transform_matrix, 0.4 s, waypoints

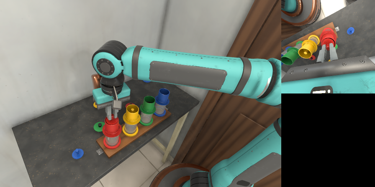R 389 343 184, 0 0 -100, 0 100 0, 11. Camera 32 492 613, 62 -46 -63, -51 -85 12
matrix: -1.000 0.001 0.000 0.389 0.001 1.000 -0.003 0.343 0.000 -0.003 -1.000 0.184; gripper: 0.011

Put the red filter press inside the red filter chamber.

matrix: -1.000 0.001 0.001 0.389 0.001 1.000 -0.002 0.343 -0.001 -0.002 -1.000 0.157; gripper: 0.000
